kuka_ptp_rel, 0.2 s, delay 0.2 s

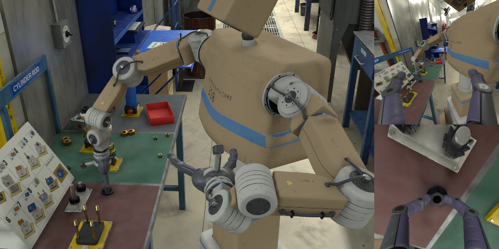R joints 72 31 -125 58 -44 7 -139, 412 -373 25, 0 0 -100, -9 -100 0, 23, tips 0 -19 145, 0 20 146. L joints 41 73 -29 103 -66 73 125, 281 258 484, -22 -97 -7, -97 23 -6, 126, tips 0 75 146, 0 -74 147. Torso joints 673. Base. Camera 641 1047 1013, -34 -82 -46, -92 39 -3

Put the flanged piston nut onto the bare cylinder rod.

R: PTP_REL {A1 6.77, A2 4.49, A3 1.09, A4 9.20, A5 -5.34, A6 -1.39, A7 2.04}
R: GRIP(8.2)
